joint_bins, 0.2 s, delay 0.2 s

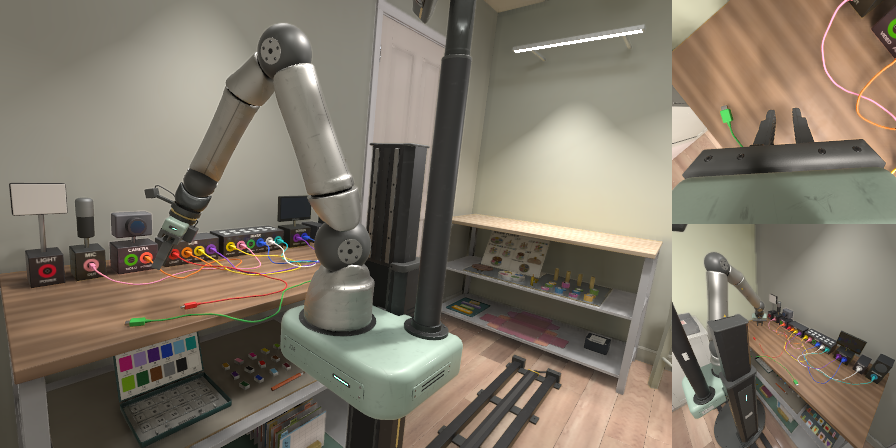R joints 29 15 -40 130 58 28 -83, 268 -390 99, 35 -24 -90, -56 -83 0, 24. Torso joints 467. Base. Camera 554 492 364, -70 -70 -17, -71 70 6

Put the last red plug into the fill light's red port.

139 126 134 139 134 136 85 55 128 128 128 128
